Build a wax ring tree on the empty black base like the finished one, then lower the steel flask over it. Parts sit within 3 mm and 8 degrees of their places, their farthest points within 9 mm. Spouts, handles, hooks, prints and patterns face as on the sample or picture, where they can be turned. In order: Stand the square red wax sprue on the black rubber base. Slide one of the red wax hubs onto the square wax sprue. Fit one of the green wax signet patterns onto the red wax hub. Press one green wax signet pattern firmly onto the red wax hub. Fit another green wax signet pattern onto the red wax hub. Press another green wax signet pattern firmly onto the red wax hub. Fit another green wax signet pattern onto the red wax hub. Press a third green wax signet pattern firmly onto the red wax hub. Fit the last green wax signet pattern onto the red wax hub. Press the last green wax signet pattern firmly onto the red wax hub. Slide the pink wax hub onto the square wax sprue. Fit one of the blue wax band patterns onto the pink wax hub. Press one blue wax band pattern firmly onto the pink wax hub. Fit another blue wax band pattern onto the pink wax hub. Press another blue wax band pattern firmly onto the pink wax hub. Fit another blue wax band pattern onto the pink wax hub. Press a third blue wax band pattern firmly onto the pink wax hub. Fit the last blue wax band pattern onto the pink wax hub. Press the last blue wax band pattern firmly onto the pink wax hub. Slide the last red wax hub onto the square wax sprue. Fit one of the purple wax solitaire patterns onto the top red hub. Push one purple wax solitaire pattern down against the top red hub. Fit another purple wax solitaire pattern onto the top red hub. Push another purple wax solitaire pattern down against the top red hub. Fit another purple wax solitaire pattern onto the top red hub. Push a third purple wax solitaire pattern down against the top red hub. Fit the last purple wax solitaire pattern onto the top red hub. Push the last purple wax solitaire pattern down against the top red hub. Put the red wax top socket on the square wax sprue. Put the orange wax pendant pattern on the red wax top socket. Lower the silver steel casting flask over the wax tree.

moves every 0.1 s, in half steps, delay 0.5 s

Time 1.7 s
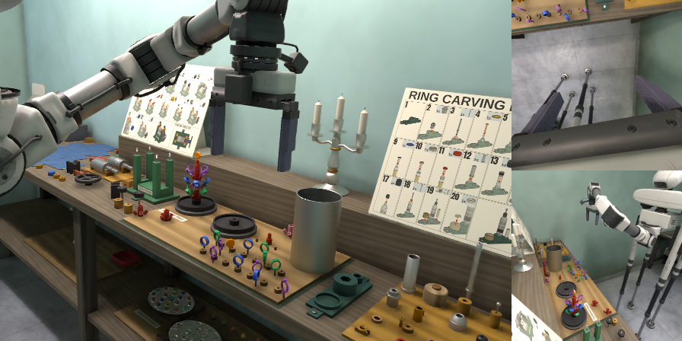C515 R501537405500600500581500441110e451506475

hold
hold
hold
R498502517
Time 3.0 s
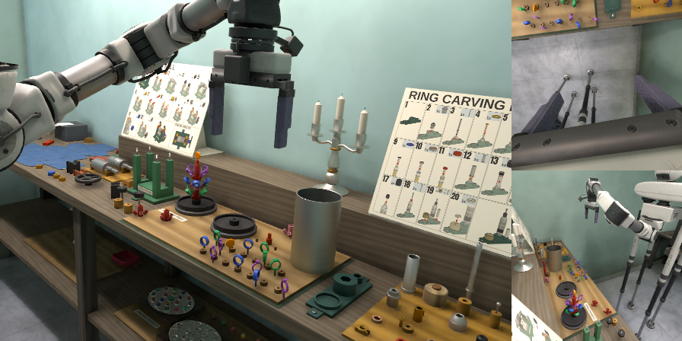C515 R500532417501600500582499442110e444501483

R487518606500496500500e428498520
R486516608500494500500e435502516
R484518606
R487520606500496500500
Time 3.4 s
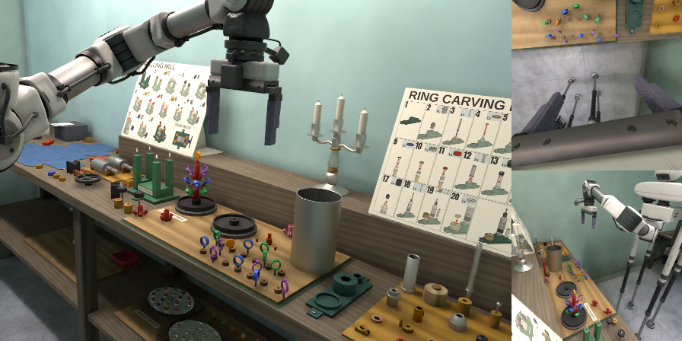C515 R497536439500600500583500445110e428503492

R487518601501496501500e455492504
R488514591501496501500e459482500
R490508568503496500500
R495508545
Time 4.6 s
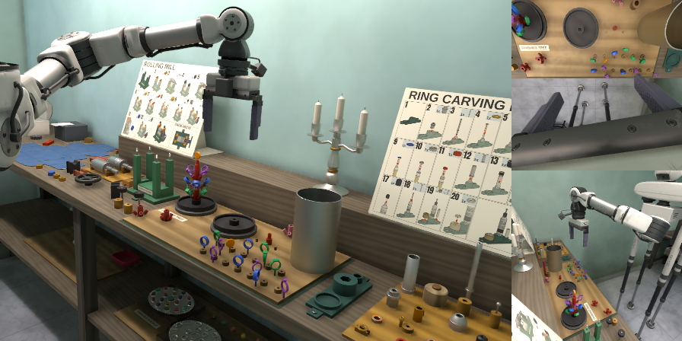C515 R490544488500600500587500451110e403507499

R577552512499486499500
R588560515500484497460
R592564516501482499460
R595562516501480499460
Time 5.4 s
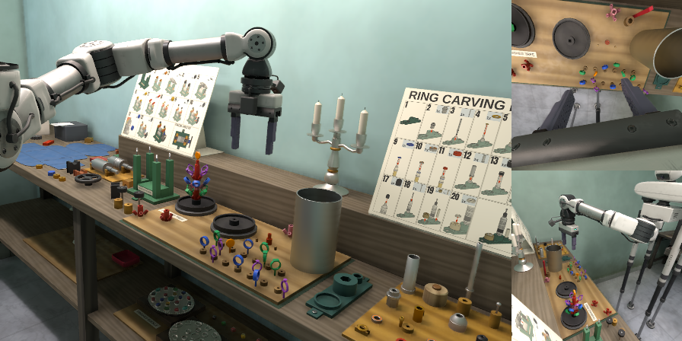C515 R506555491500600499592500460070e417511498

R581554514500484497500
R561542511500488497500
R541526509501492499500
R521512504
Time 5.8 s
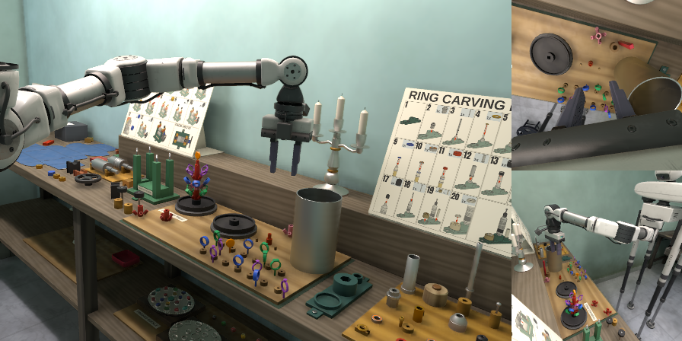C515 R525568494500600500596500474032e435518494

R507504501
hold
hold
hold
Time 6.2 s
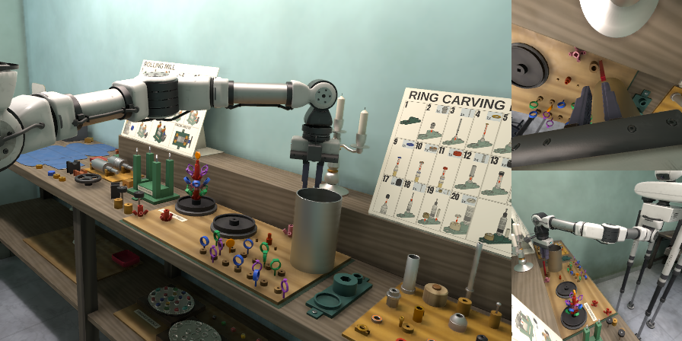C515 R541580497500600499599500484017e452525485

R499512499
R497524500501500501500
R496534502
R497532500
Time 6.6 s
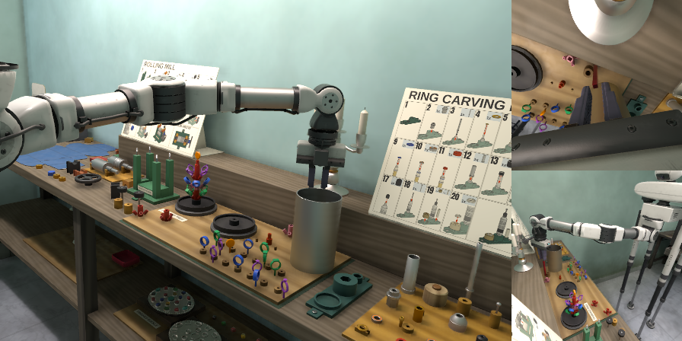C515 R544581497500600500599500486017e455526483

R499530499
R500524500
R500514500
hold
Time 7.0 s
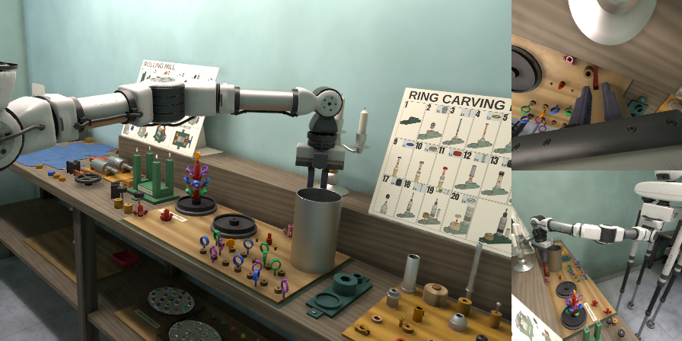C515 R543584497500600501599500486017e454527483

hold
R500500500500500500489
hold
hold
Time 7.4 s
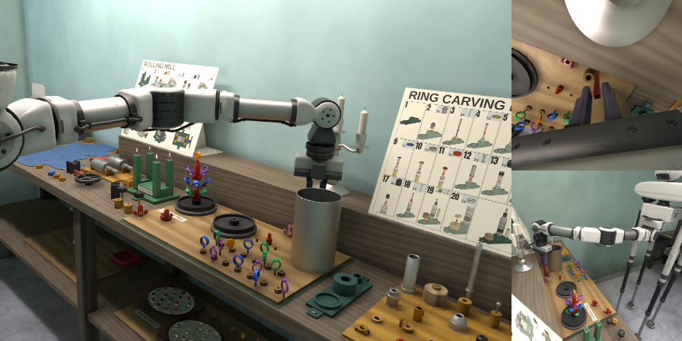C515 R543590497499600501599501486017e454530484

hold
hold
hold
hold
hold
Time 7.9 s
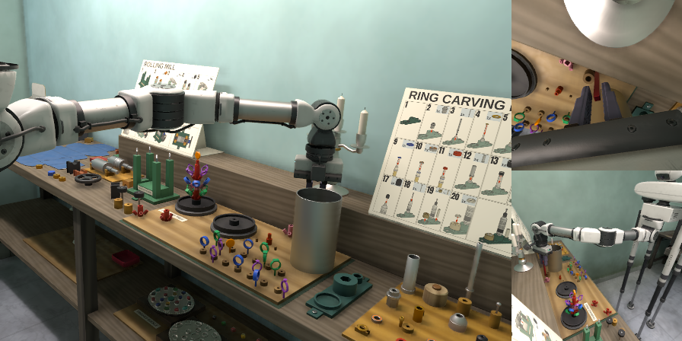C515 R543590497499600501599501486015e454530484

R500480500
R500460500
R500438500
R497426500
R494406500500502500500
R492394500
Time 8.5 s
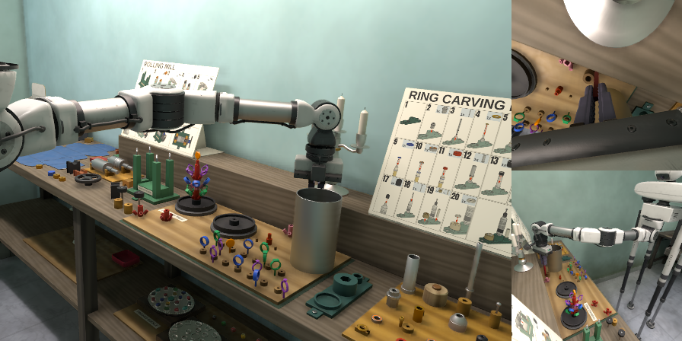C515 R543590497499600501599501486007e454530484

R492386500500504500500
R483394503500506500500
R452432515500516500500
R420476529499526501500
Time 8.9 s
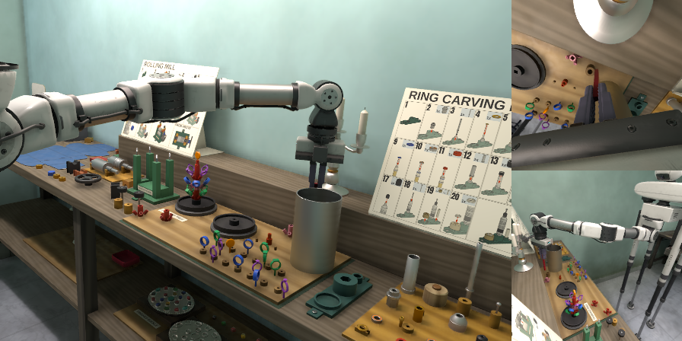C515 R543577497500600501599501486007e454524483

R403520538499532501500
R403546535499534501500
R405560533499534501500
R406560532499534501500
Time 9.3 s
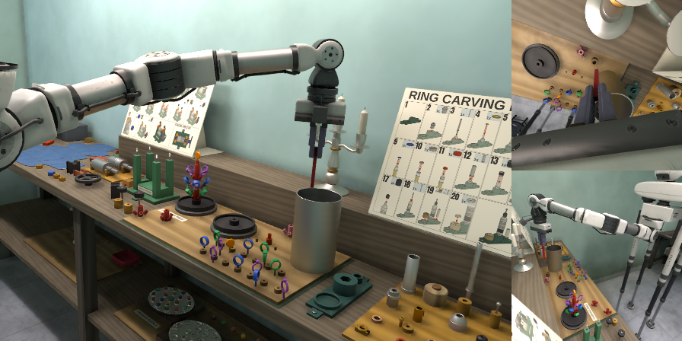C515 R540555498500600501598500482007e453513481

R406560532500532500500
R409558532500530500500
R423550526499526501500
R441544521499520501500
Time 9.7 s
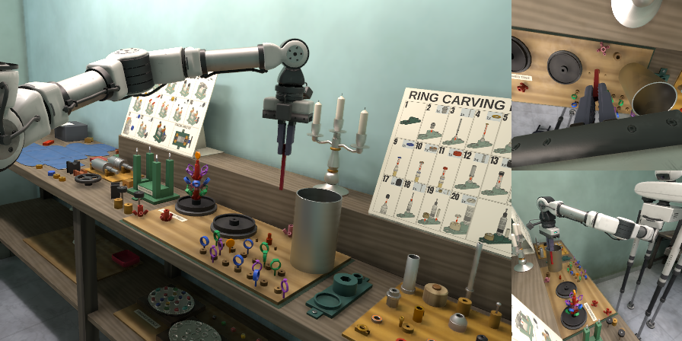C515 R521559505500600501592501460007e435513493

R465538511499512501500
R483532506500506500500
R494518503
R499508501
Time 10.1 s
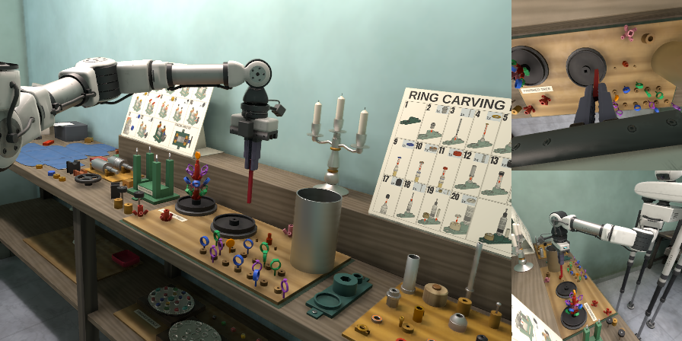C515 R502571511500600501580500441007e414519501

hold
hold
R501506499499500501500
R501514499
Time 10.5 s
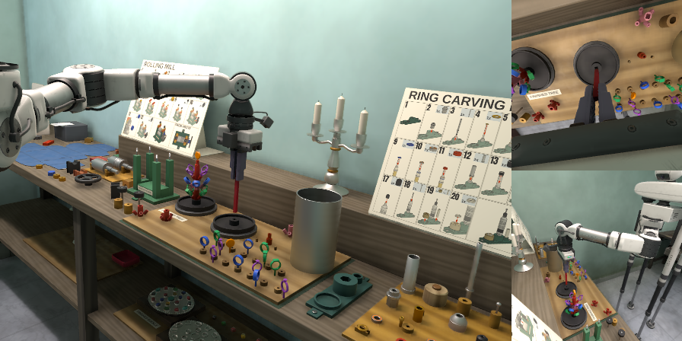C515 R495578514500600501575500434007e406523503

R500514500499500501500
R500510500
R500508500
R500508500
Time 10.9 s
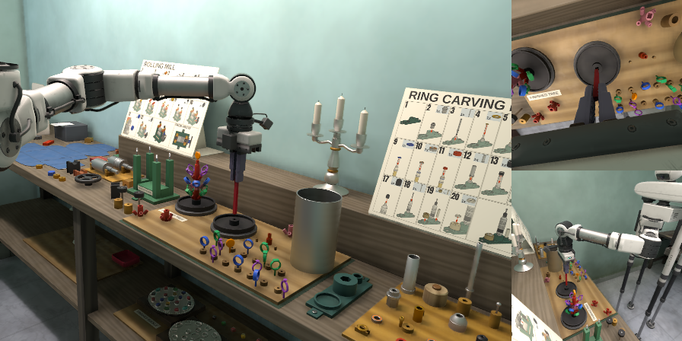C515 R495579514500600501575500434007e405524503

R500508500
R500506500
hold
hold
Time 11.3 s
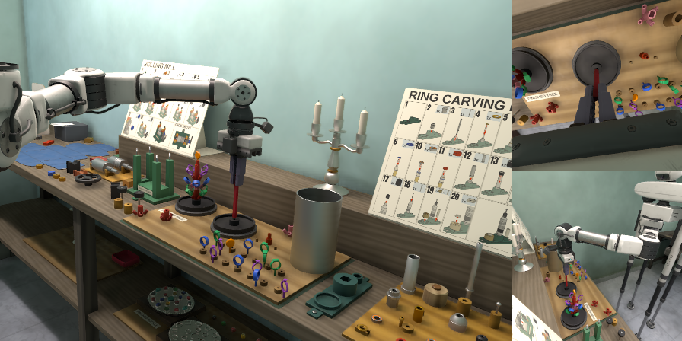C515 R495581514499600500575501434007e406525503

R499508499
R499514499501500499500
R500520500
R501520501
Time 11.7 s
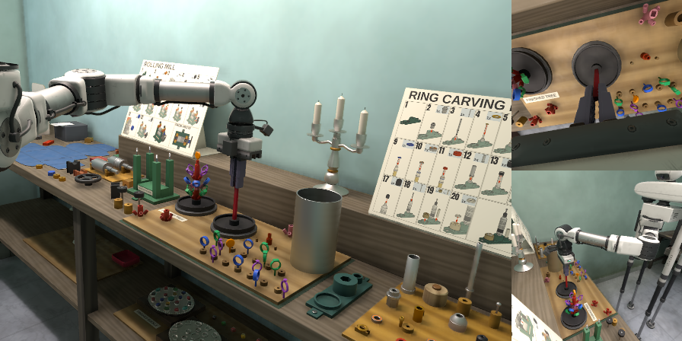C515 R495583514499600500575501434007e406526503

R500520500
R500520500
R501518501
hold
R500506500
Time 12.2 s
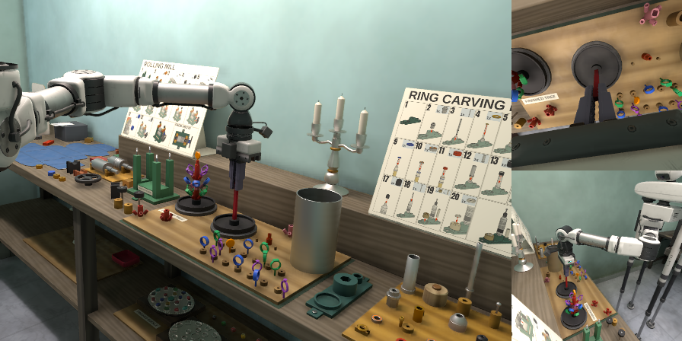C515 R495584513500600501575501434007e405527503

R500498500
R500496500
R500492500
hold
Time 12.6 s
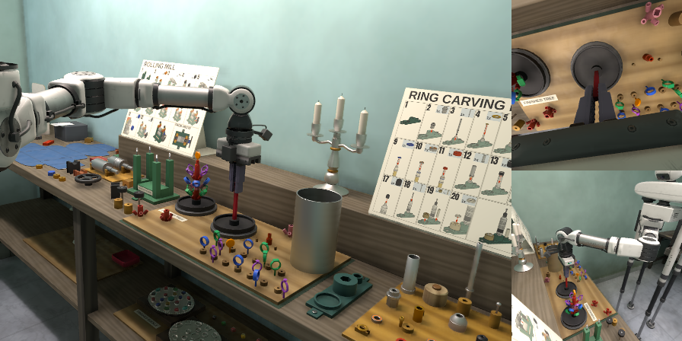C515 R495586513500600501575501434007e406528503

hold
hold
R500494500500500500516
hold
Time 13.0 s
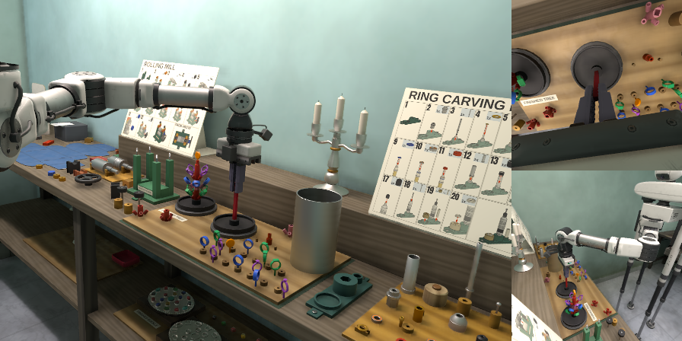C515 R495586513500600501575501434007e405527503

hold
hold
hold
hold
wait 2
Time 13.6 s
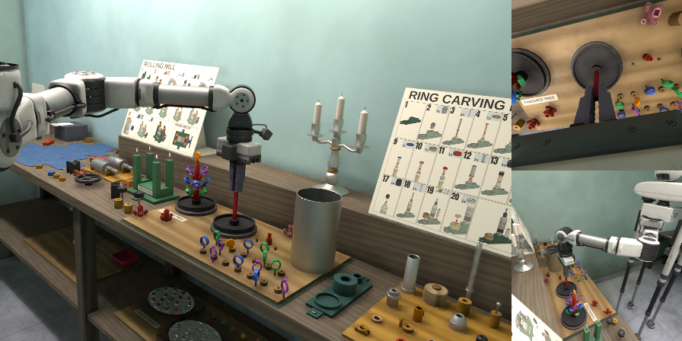C515 R495585513500600500575501434007e406527503

R500486500
R497468497
R480454484500496500500
R457456473500490500500
R433480478500474500500
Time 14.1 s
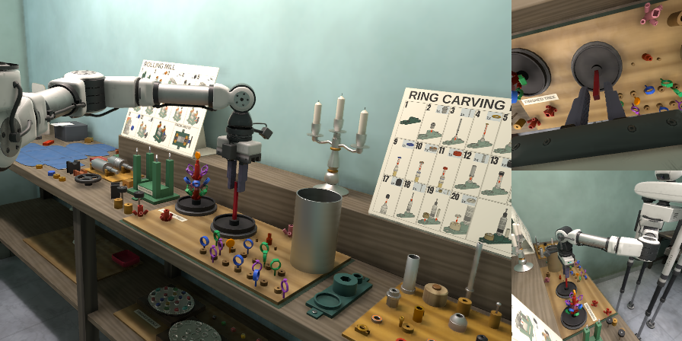C515 R495585513500600501575501434023e406527503

R418512494500458500500
R414536512499446499500
R418546522497442500500
R423550529499442501500
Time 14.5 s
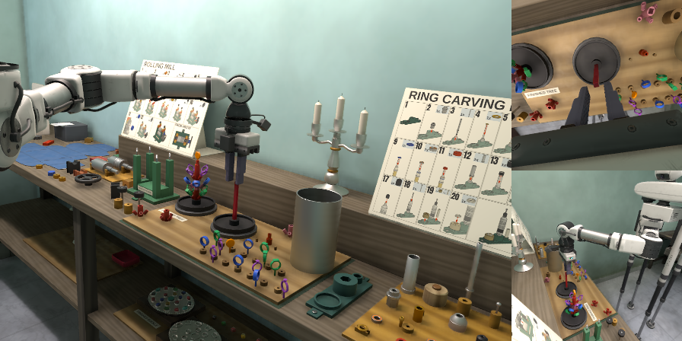C515 R493578511500600501576501436023e404524503

R426552532500442500500
R427554533500442500500
R427552533500442500500
R434548528500448500500
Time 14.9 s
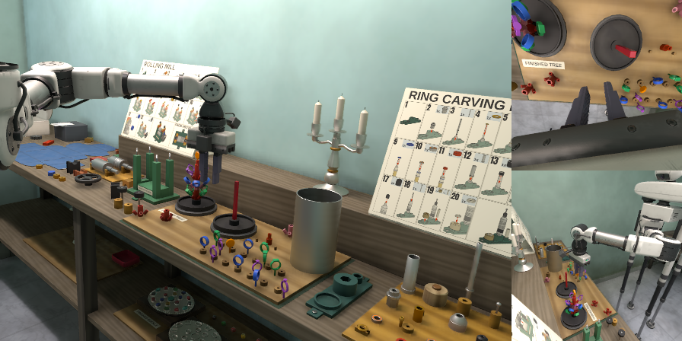C515 R476581511501600501593500462023e388523503

R443540525499454501500e457526487
R461528518500468500500e469520489
R475520512501478501500
R487508505501490501500
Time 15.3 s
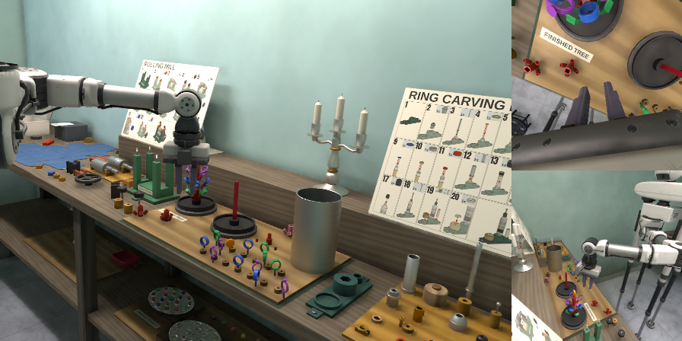C515 R461592518500600500600499503023e374527500

R496502502
hold
hold
R500508500
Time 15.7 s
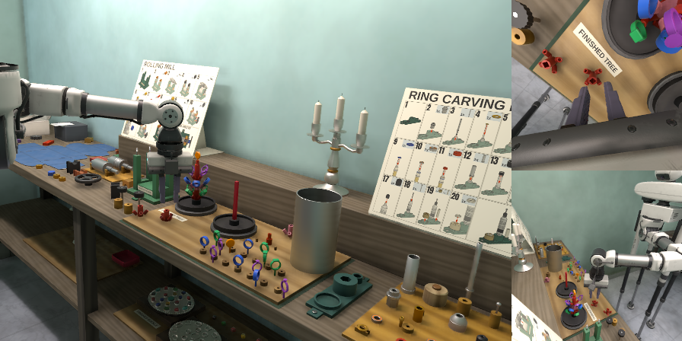C515 R451599522501600500595499532023e364532498

R500518500
R500526500
R500528500
R500526500
R500520500
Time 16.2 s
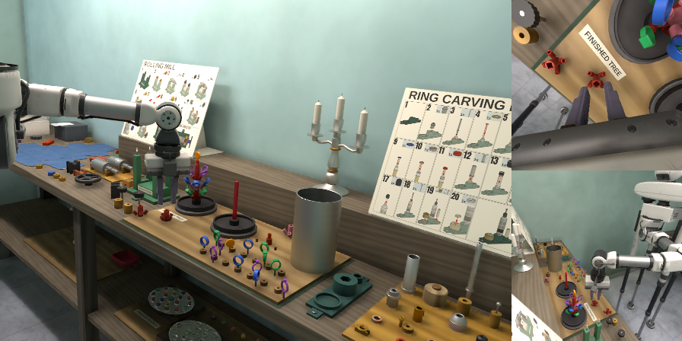C515 R450600523500600500594500534023e363532497

R500512500
hold
hold
R500500500500500500488
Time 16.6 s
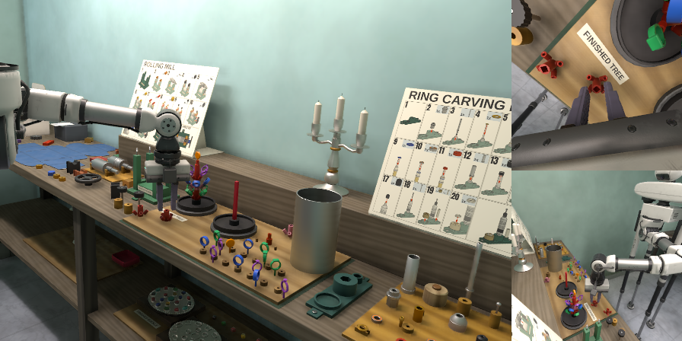C515 R450605523500600500594500534023e363534497

hold
hold
hold
hold
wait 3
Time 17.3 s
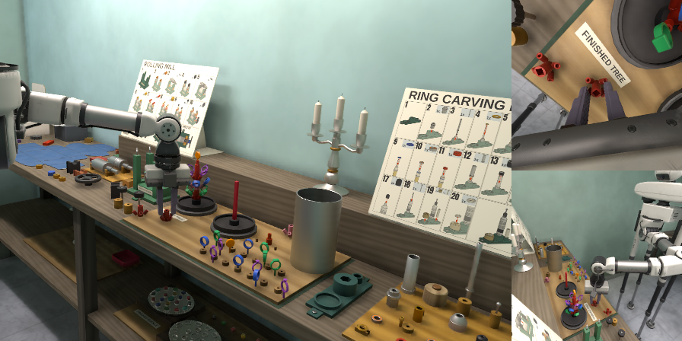C515 R450607522500600500594500534023e364536498

R500484500
R503466500
R514452497
R531446494
R554442490
R572442488
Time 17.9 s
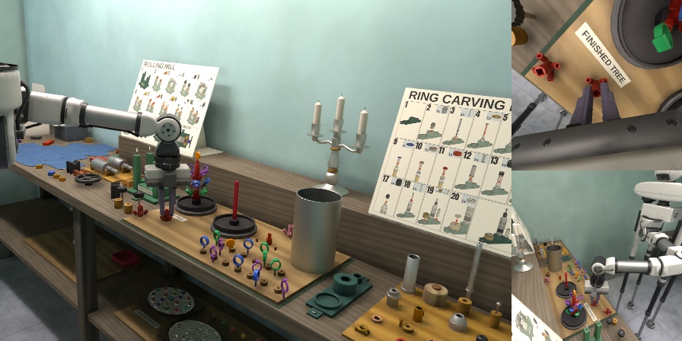C515 R450607522500600500594500534014e364536498

R583442485
R583440485
R583440485
R582442484
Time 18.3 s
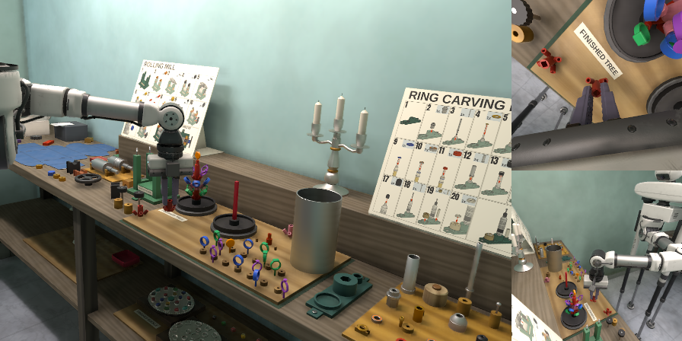C515 R453599522500600500594500534014e366531498

R583442482
R582442484
R575448485
R563456489501502499500
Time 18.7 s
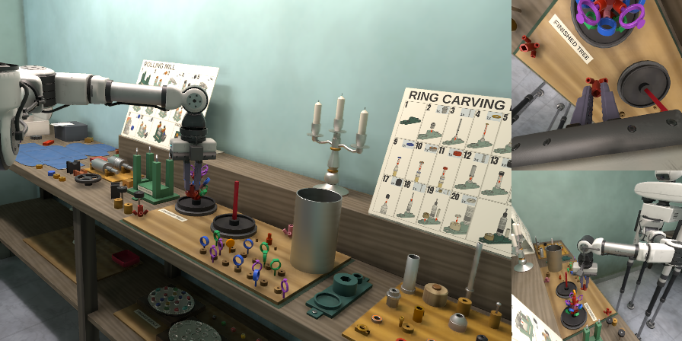C515 R468586519500600500594500534014e380525502

R545472493
R528486496
R513496498
R504500498
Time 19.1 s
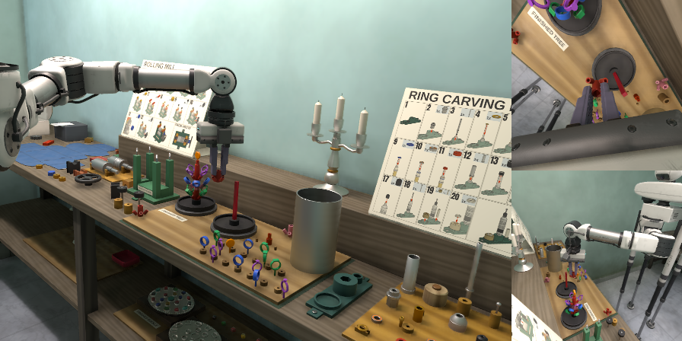C515 R483576516500600500594500534014e396519502

hold
hold
R499512499
R499522499
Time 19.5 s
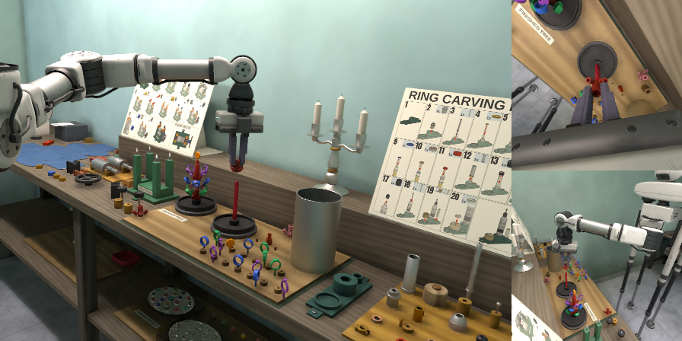C515 R495568514500600501594500534014e406516501

R497528500
R499524501499500499500
R499518501
R500514500
R500512500
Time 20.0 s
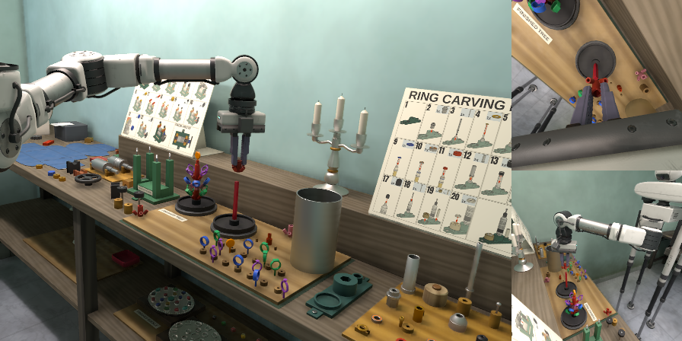C515 R496569514500600501594500534014e406517501

R500510500
hold
hold
hold
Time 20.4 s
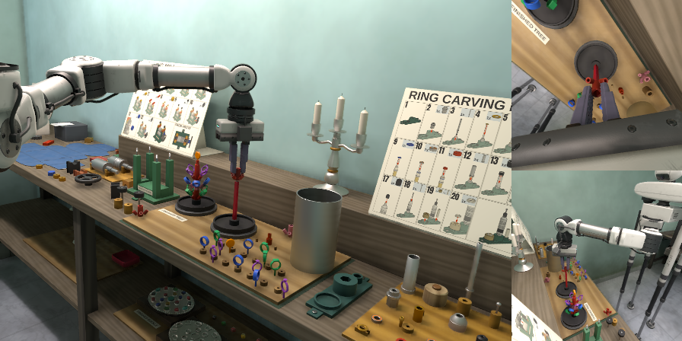C515 R496574514501600500594499534014e406519502

R499516499
R499532499501500499500
R499546499
R500554497
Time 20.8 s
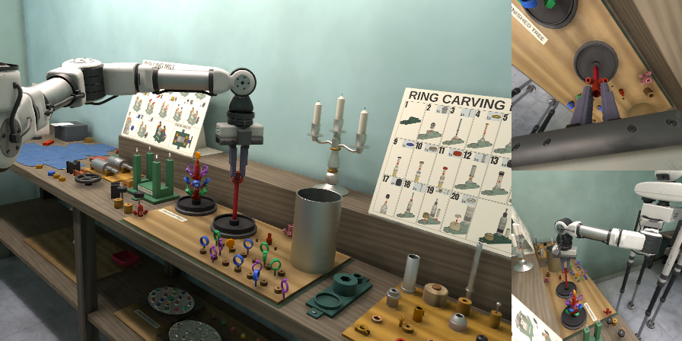C515 R496575514501600500594499534014e406520502

R499564499
R500570500
R500566500
R501554499
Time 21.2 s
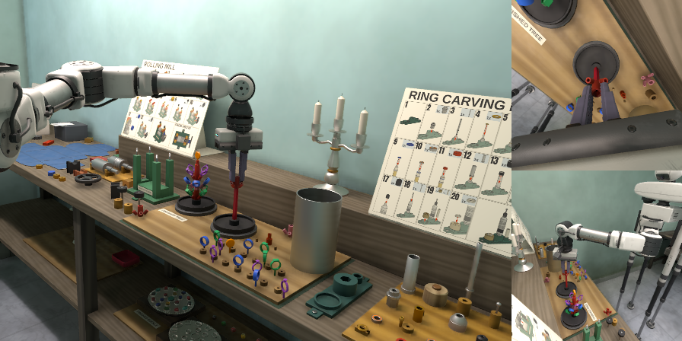C515 R495580514501600501594499534014e405522503

R501538499
R500522500
R500510500
hold
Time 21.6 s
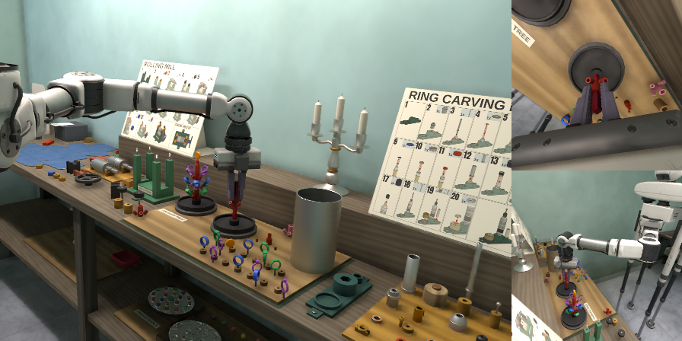C515 R495593513501600501594499534014e405528503

hold
R500500500500500500515
hold
hold
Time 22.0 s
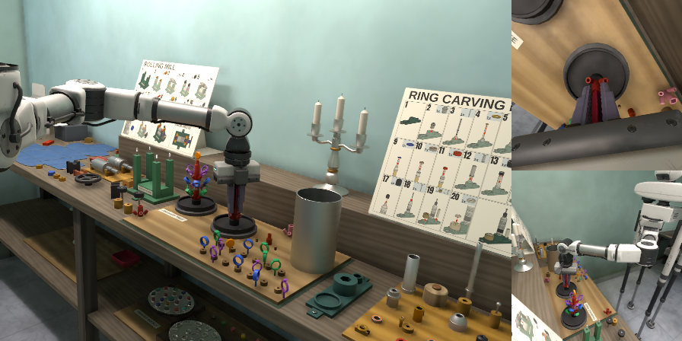C515 R495600513501600501594498533014e405532504

hold
hold
hold
R501484496
R504466490
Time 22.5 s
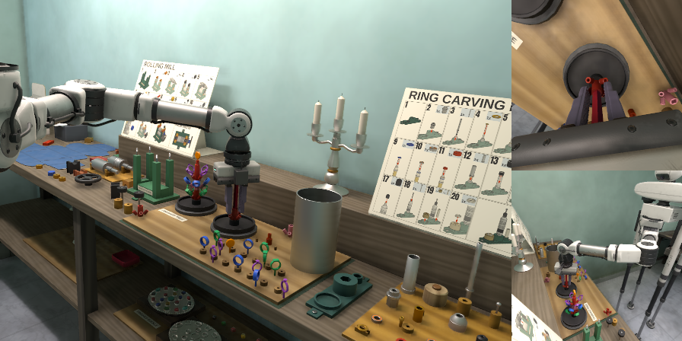C515 R495600513501600501594498533029e405532504

R511454469501506499500
R519456449501514496500
R523474444501532490500
R521494451501548484500e484516502
R516508457501558482500e480528503
R517510459502560480500e477530503
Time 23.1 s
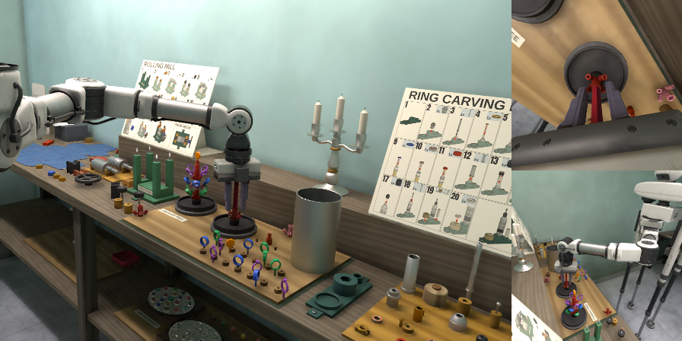C515 R496597512502600501594498534029e405530504

R517508459505558480500
R517512459508558480500
R516512460509558479500
R516510460512556478500
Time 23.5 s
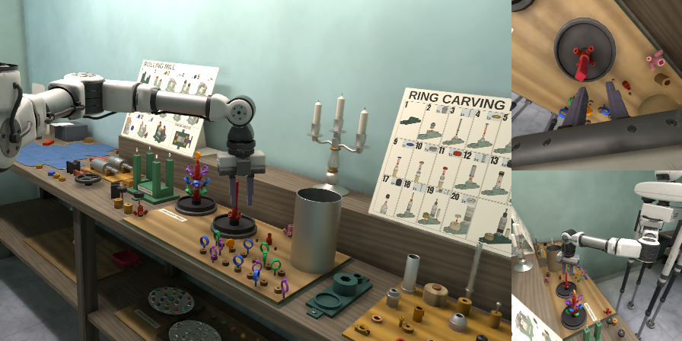C515 R500591502508600501599492513029e404529503

R517510459515556478500
R517510459516556480500
R517510459518556478500
R517510459519554477500
